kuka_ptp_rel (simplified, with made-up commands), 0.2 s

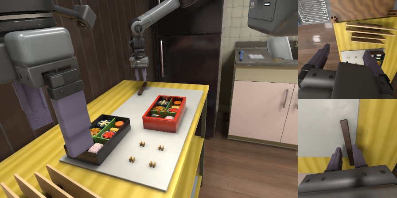R joints 90 45 -120 70 -62 10 -155, 552 -409 936, 0 0 -100, 100 4 0, 31. L joints 142 64 -143 112 -78 17 -166, 420 420 1151, 0 0 -100, 90 -43 0, 94. Torso joints 682. Base. Camera 244 593 1279, 24 -88 -41, -97 -23 -8

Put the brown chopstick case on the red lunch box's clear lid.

R: PTP_REL {A1 -0.04, A2 -0.31, A3 -0.27, A4 -1.27, A5 0.08, A6 0.88, A7 -1.33}
